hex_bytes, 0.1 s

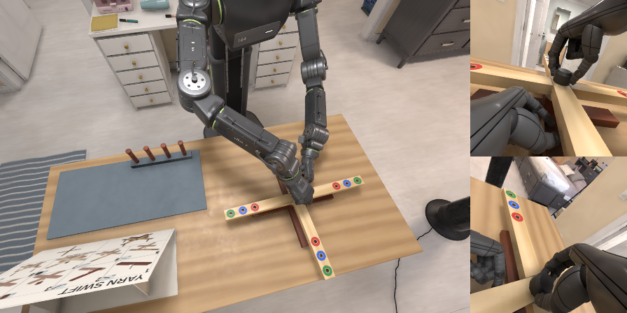R 209 673 229, 0 100 0, 81 0 -59, 22, tips 11 22 104, 20 57 105, 5 55 105, -8 34 48, -18 34 43. L 209 737 293, -73 57 -38, -46 0 89, 4, tips 13 -27 105, 13 -52 106, 5 -37 62, -8 -34 55, -18 -33 50. Base. Camera 767, 1 88 48, 100 -1 0

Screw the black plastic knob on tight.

8068027F97FA7FB963E978008008008008008008008008007F48097F4800800800800800800800800800E72800800800800800800800800800800800800800800800800800800
